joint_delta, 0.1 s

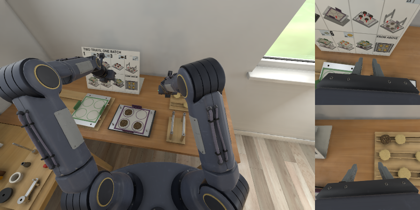R joints -39 54 -32 92 -18 17 38, 608 -73 97, 51 -3 -86, -6 -100 0, 64. L joints 0 38 -10 78 -5 33 -18, 655 282 176, 49 -9 -87, -17 -98 0, 28. Torso joints 573. Base. Camera 48 0 718, 60 -1 -80, -1 -100 0

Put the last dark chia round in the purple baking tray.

R580518530415505537463500 B500500500
